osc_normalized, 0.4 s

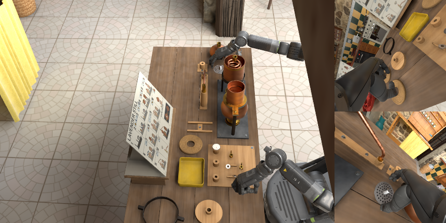R 457 -629 31, 4 -1 -100, 98 -17 4, 79, tips 15 1 124, 24 93 125, 6 96 125, -10 41 66, -21 39 59. L 518 287 146, 6 34 -94, -99 17 0, 14, tips 17 -27 106, 18 -68 108, 6 -44 74, -10 -40 66, -22 -39 60. Base. Camera 830 1100 1636, -1 -66 -75, -99 8 -5

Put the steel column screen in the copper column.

[0.001, -0.001, -0.011, 0.000, 0.000, 0.000, -0.36, 0.000, 0.031, 0.000, 0.000, -0.047, 0.000, 0.000, -0.039, 0.000, 0.000, 0.000, 0.000, 0.000, 0.000, 0.000, 0.000, 0.000, 0.000, 0.000, 0.000, 0.000, 0.71, 0.000, 0.000, 0.000, 0.000, 0.000, 0.000, 0.000, 0.000, 0.000, 0.000, 0.000, 0.000, 0.000, 0.000, 0.000, 0.000, 0.000, 0.000]
